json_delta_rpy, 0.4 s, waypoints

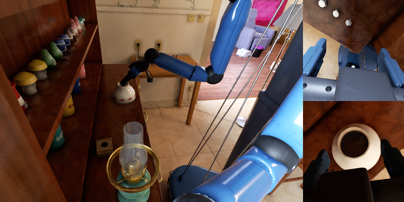R 507 -404 131, 54 -37 -76, -56 -83 0, 94. L 459 397 103, 0 0 -100, 43 -90 0, 94. Base. Camera 547 471 586, -18 -80 -57, -98 18 6

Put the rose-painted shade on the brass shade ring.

{"right": {"position": {"x": 26.0, "y": -16.6, "z": -33.0}, "rotation": {"roll": -0.3, "pitch": -0.5, "yaw": -0.3}}, "left": {"position": {"x": 0.0, "y": 0.4, "z": -0.2}}, "base": {"forward": 0.2, "left": 0.0, "turn_left": 0.0}}
